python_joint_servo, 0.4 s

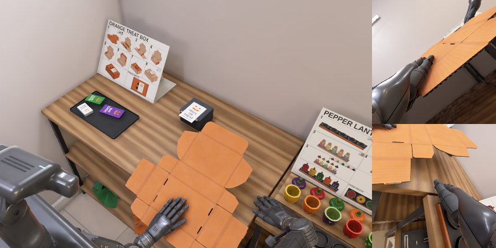R joints 51 26 -34 31 88 -63 -82, 595 -292 794, 6 9 -99, 52 84 11, 28, tips 55 104 74, 27 140 101, 5 154 102, -17 145 97, -39 121 88. L joints 8 11 -63 67 -101 -56 123, 427 14 730, 82 -7 -57, -56 14 -82, 30, tips 56 -104 74, 27 -144 96, 4 -154 101, -17 -145 97, -40 -122 87. Torso joints 360. Base. Camera -27 -389 1958, 53 42 -74, 61 -79 -1
right.servo_j([0.893, 0.453, -0.601, 0.537, 1.529, -1.093, -1.424])
right.gripper.move(0.028)
right.move_thumb(0.055, 0.104, 0.074)
right.move_index(0.027, 0.140, 0.101)
right.move_middle(0.005, 0.154, 0.102)
right.move_ring(-0.017, 0.145, 0.097)
right.move_little(-0.039, 0.121, 0.088)
left.servo_j([0.147, 0.192, -1.108, 1.163, -1.765, -0.975, 2.147])
left.gripper.move(0.030)
left.move_thumb(0.056, -0.104, 0.074)
left.move_index(0.027, -0.144, 0.096)
left.move_middle(0.004, -0.154, 0.101)
left.move_ring(-0.017, -0.145, 0.097)
left.move_little(-0.040, -0.122, 0.087)
torso.move(0.360)
base.move(0.000, 0.000, 0.000)

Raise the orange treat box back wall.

right.servo_j([0.976, 0.276, -0.621, 0.379, 1.469, -1.009, -1.410])
right.move_index(0.027, 0.143, 0.097)
right.move_little(-0.040, 0.123, 0.085)
left.servo_j([0.163, 0.182, -1.122, 1.123, -1.795, -1.005, 2.184])
left.move_middle(0.005, -0.154, 0.100)
left.move_little(-0.040, -0.124, 0.084)
